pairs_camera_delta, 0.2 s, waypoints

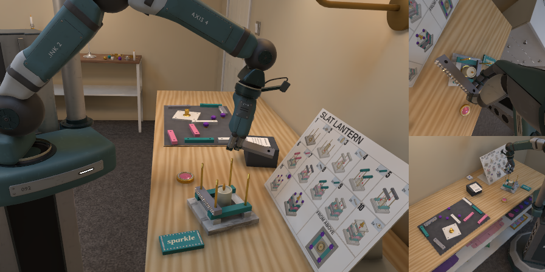R 84 14 862, -13 53 84, -30 78 -55, 17, tips 16 30 124, 22 61 125, 5 61 125. Base. Camera 545, 5 -92 -39

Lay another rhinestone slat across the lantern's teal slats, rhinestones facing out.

position x=-4 y=+5 z=+9 rotation rx=-16.2 ry=+21.4 rz=+21.9 grip=-14 thumb thumb_x=+2 thumb_y=+19 thumb_z=-6 index index_x=-1 index_y=-12 index_z=-4 middle middle_x=+0 middle_y=-7 middle_z=-3 | base forward=+0 left=+0 turn_left=+0.0
